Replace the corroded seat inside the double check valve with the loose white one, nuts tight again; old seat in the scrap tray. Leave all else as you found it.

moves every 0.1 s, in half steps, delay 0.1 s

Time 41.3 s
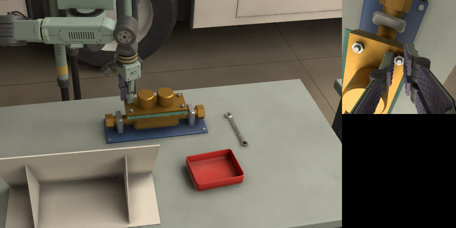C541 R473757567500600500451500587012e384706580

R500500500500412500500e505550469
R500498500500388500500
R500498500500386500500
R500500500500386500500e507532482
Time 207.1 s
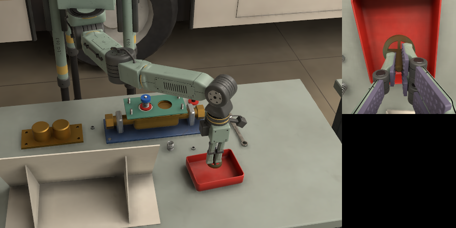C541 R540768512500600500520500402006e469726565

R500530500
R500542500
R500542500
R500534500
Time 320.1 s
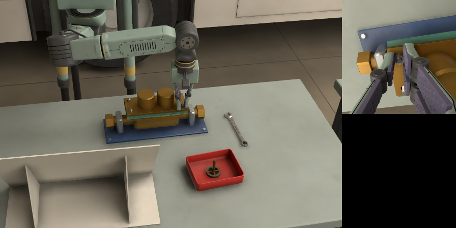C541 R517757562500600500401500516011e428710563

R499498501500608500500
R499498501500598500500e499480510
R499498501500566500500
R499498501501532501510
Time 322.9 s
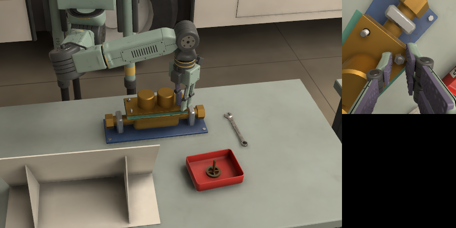C541 R517757562500600500588500452018e430719559

R500500500500386500500e499494501
R501500499500388500500
R500500500500388500500e500500500
R500502500500388500500e499498501
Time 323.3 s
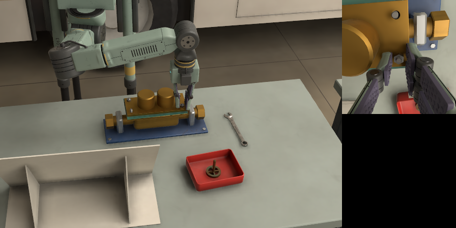C541 R517757562500600500595500530018e430719559

R499500499500386500500
R500500500500394500489e503510497
R500500500500430500500
R500500500499472501500
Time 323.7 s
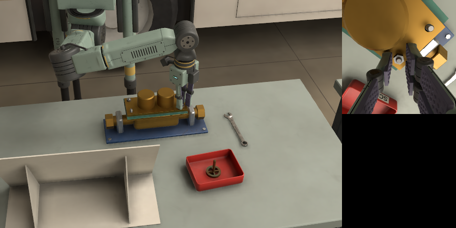C541 R517757562500600500548500588016e430720559

hold
hold
hold
hold
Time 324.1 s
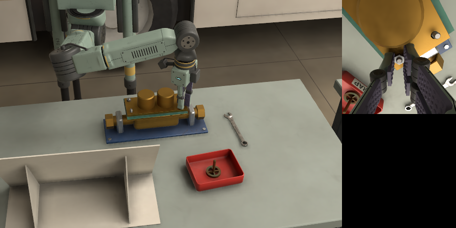C541 R517757562500600500543500590011e430720559

hold
R500500500501544499500
R500500500501586499500
R501500501500608500500e490462513
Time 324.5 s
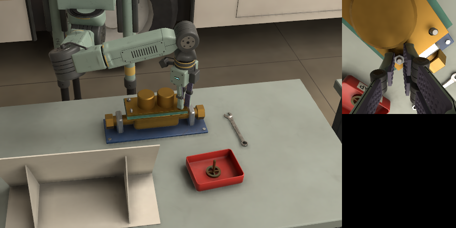C541 R517757562500600500568500573011e429718560

R501500501500606500500
R501498501500608500500
R501498501500608500500
R500498500500610500500e497488506
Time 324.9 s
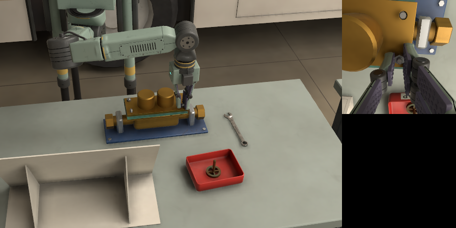C541 R517757562500600500600500504011e428710563

R500498500500608500500
R500498500500608500500e500508497
R500498500500610500500
R500498500500610500500e500504497
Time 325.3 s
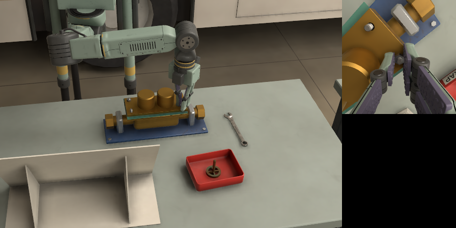C541 R517757562500600500575500434011e428710563

R500498500500610500500e500500500
R500498500500608500500e499496501
R500498500500610500500e500500500
R500498500499610501500e500500500
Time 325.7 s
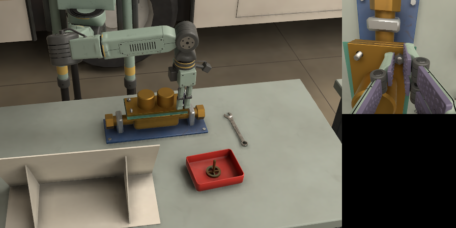C541 R517757562500600501507501400011e428710563

R500498500499610501500e503506497
R500498500500608500500
R500498500500608500500e500500500
R500498500500610500500e499498501
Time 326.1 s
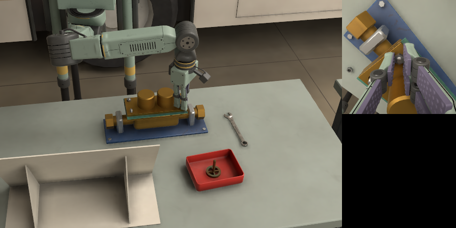C541 R517757562500600500434500424011e428710563

R500498500500610500500e501502499
R500498500499608501500e500500500
R500498500499610501500e501504499
R500498500500610500500e500500500
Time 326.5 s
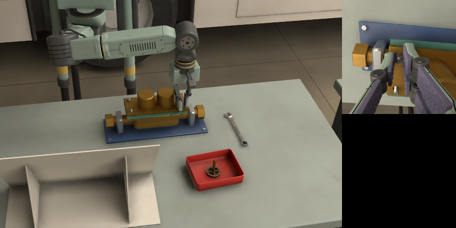C541 R517757562500600500400500493011e428711562

R500498500500608500500e497494503
R499498501500606500500e500502500
R499498501500598500500
R499498501500564500500
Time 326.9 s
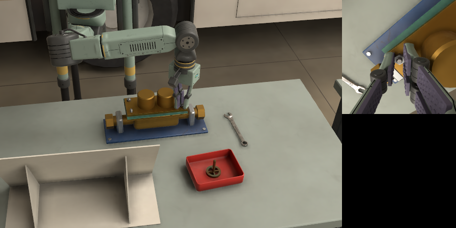C541 R517757562500600500421500562011e428710563

R499498501500530500510
R499498501501510501506
hold
hold
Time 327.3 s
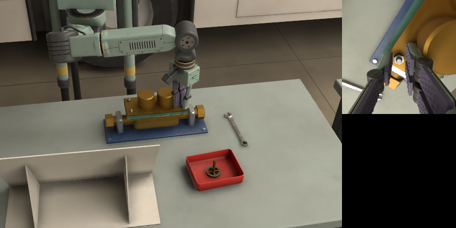C541 R517757562500600500431500572017e428708564

hold
hold
R500480500
R496458499500496500500
R484436493499484499500e493486507
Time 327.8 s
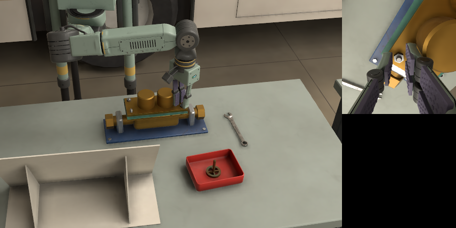C541 R517753562500600500430500571018e428707564

R469428484500468500500
R446436470500446500500
R426450459500428500503
R410474449500416500500
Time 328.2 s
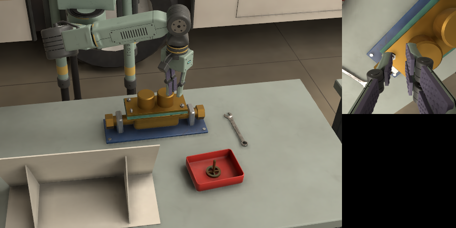C541 R507740556500600500410501543018e421707565

R404494446501410501500
R403514448501410501500e422530505
R402528446499408501500e411514520
R406542451499408501500e417514523
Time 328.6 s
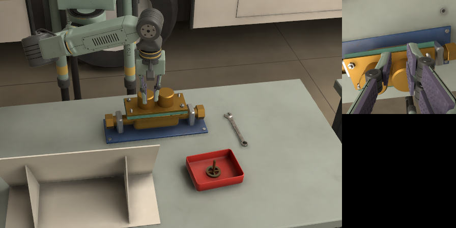C541 R487742545500600500402500481020e405713566

R412556453500408500500e424524521
R422572457500408500500e431526522
R433582463500410500500e439530519
R447590471499414501500e451528516
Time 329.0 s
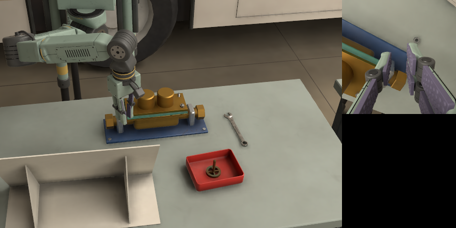C541 R470756536500600500434501425021e390719570

R460596478499422501500e459540511
R474590486500442500500e472546503
R487570493500468500500
R496542499
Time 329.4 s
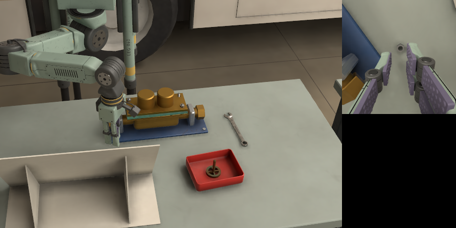C541 R464774533500600500470500405021e383727571

R499520499500496500500
R500504500
hold
hold
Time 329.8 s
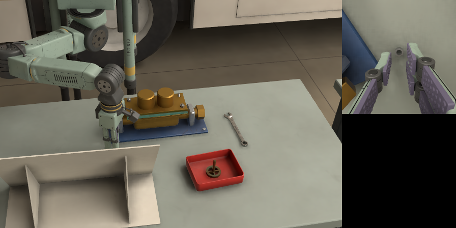C541 R464776533500600500472500404020e383728571

hold
R500514500
R500528500
R500534500
R500526500
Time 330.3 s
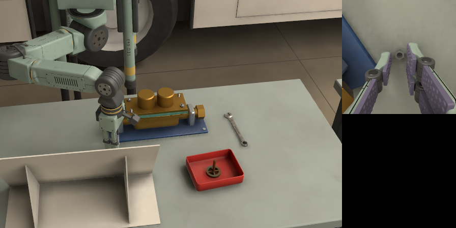C541 R464781533500600501472500404020e383730571

R501514501
hold
hold
R499500499500500500487
hold
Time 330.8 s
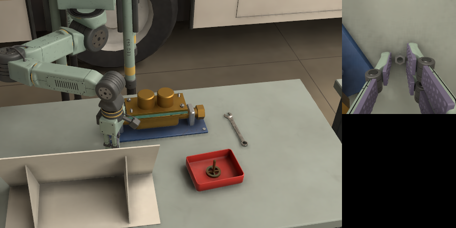C541 R464783533500600500472500404020e382731571

R500500500
hold
hold
hold
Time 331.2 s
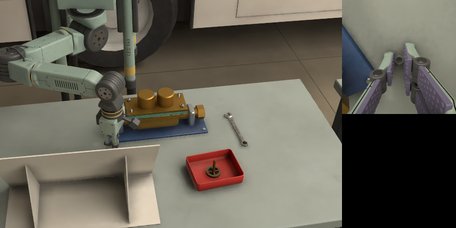C541 R464783533500600500472500404012e382731571

R500500500500500500495
hold
hold
hold
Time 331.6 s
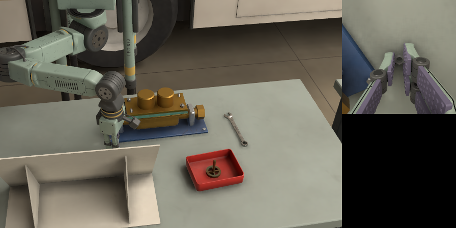C541 R464783533500600500472500404011e382731571

hold
R500476500500492500500
R500452500500480500500
R503436503500454500500
R503434506500428500500e507458507
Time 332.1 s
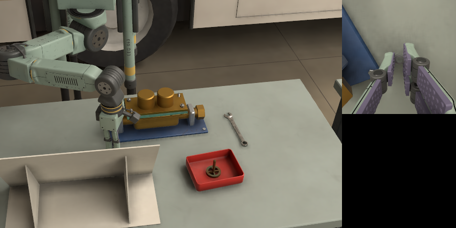C541 R464775533500600500488500401011e383728571

R506436508500414500500e507458507
R506436511500410500500e510474501
R509438514500408500500e511464505
R513442518500410500500e513460507
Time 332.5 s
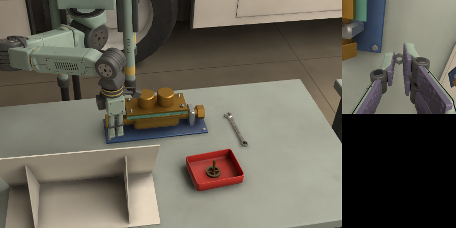C541 R465762536500600500548500412011e385721572

R516440524500408500500
R517446531500410500500
R520454536500410500500e514480500
R526462542500410500500e516474501
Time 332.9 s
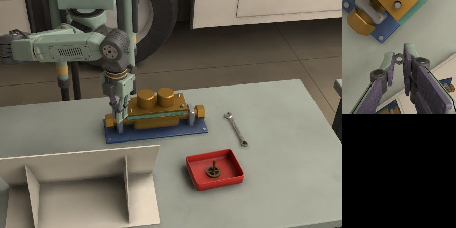C541 R469750541500600500591500459011e388716572

R530472549500410500500e520488494
R530486549500418500500e520508486
R523504542501442501500e511500494
R520514534501468501500e504484504
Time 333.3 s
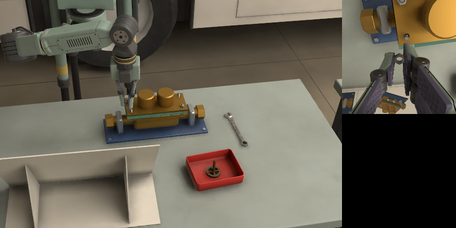C541 R475747551500600500599500514011e391715571

R512514520500486500500e499484507
R506506508
R501502501501498499500
hold
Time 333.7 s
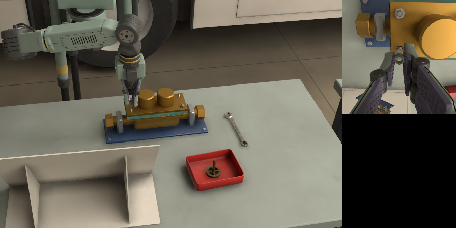C541 R476749554500600500598500520011e391713572

R500500500
hold
R500502500
R499514499
R499526499
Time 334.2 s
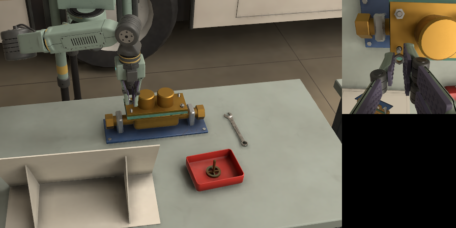C541 R476750554500600500598500521011e391713572

R499530499
R500526500
R500522500
R500518500500508500500
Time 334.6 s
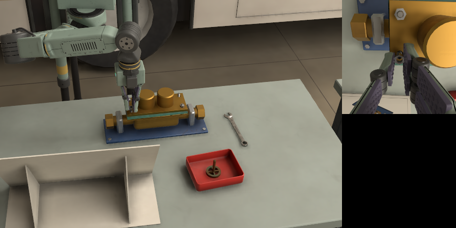C541 R476755554500600500598500520011e390716571

R500510500500546500500
R500504500500588500500
R500504500500610500500
R500504500500616500500e497476514
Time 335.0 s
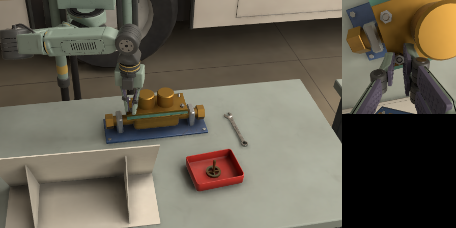C541 R476756554500600500595500470011e389711574

R500504500500616500500e500498503
R500504500500616500500e500500500
R500504500500618500500e500504497
R499504499500616500500e500500500
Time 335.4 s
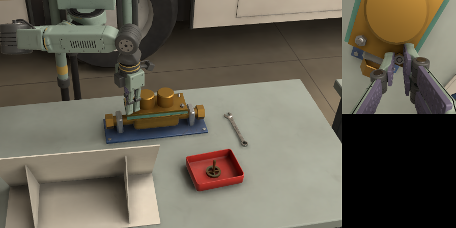C541 R476756554500600500542500409011e389710574

R499504499501616501500e501504499
R499504499501616501500e501492504
R499502499500616500500e500496503
R499502499500618500500e499502499
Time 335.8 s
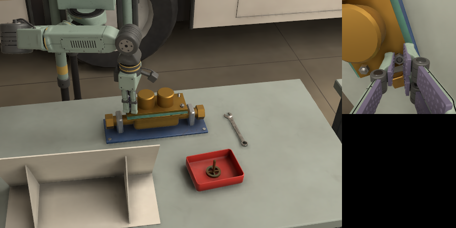C541 R476756554500600500462500407011e389709575

R499502499500616500500e500500500
R499502499500618500500e501502499
R499502499501618501500e500500500
R499502499501616501500e501502499
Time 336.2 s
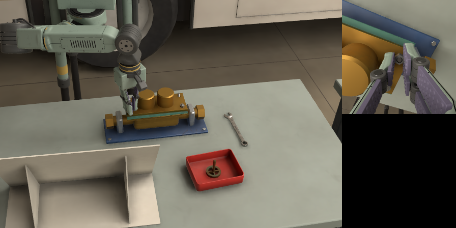C541 R476756554501600500407501464011e389710575

R497502500500618503500e501502499
R497502500499616501500e500500500
R497502500500618500500e501502499
R497502500501618501500e500498500
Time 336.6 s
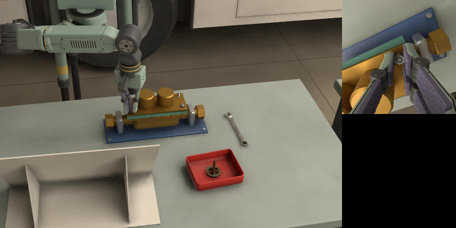C541 R476756554501600500410501545011e389710575

R497502500501616501500e501500499
R497502500501608501500
R499502501500570500500e500486508
hold
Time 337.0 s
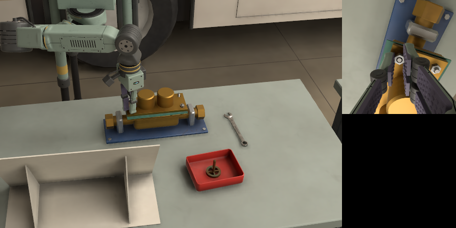C541 R476756554501600500461501592011e389708576

R499502501501506501500
hold
hold
R499502501500498500510
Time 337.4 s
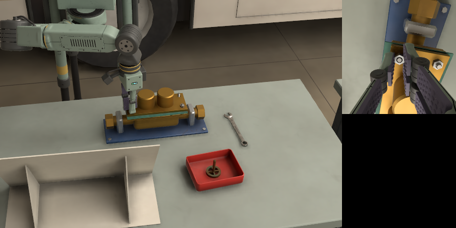C541 R476756554500600500463500593011e389708576

R499502501500498500507
hold
R499502501501500501500
hold
hold
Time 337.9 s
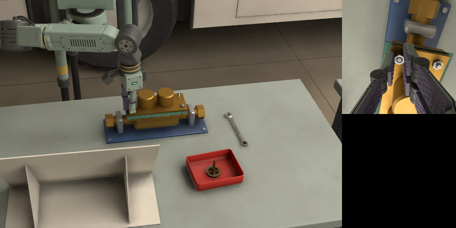C541 R476757554500600500463500593012e389708576

hold
hold
R500500500500492500500
R500500500500456500500
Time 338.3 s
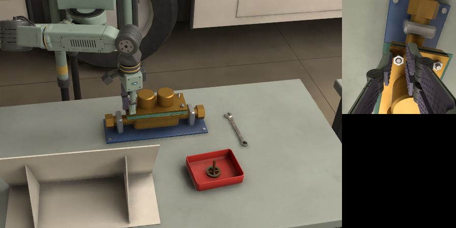C541 R476757554500600500461500592018e389708576

R500500500500414500500
R500500500500392500500
R501500499500390500500e505550474
R500500500500390500500e504532484
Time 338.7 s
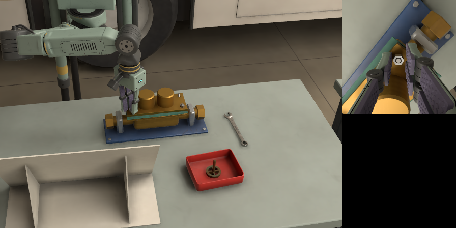C541 R476757554500600500412500547018e390716571

R500500500500388500500e503516491
R500500500499386501500e501500499
R500500500500386500500e501502499
R500500500500388500500e500500500
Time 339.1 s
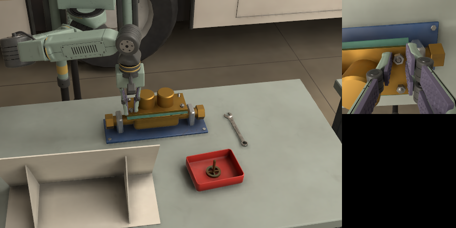C541 R476757554500600500405500469018e390718570

R500500500500388500500e500502500
R500500500500386500500e499492504
R500500500500388500500e500502500
R500500500500388500500e499498501
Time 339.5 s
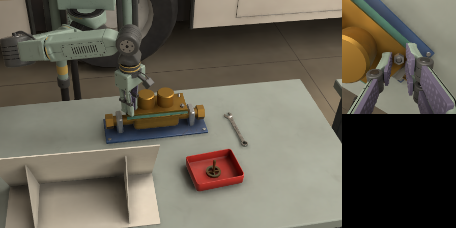C541 R476757554500600500456500410018e390718570

R500502500500386500500e501508496
R500500500500388500500e499498501
R500500500500388500500e500506497
R500500500500390500500e499498501
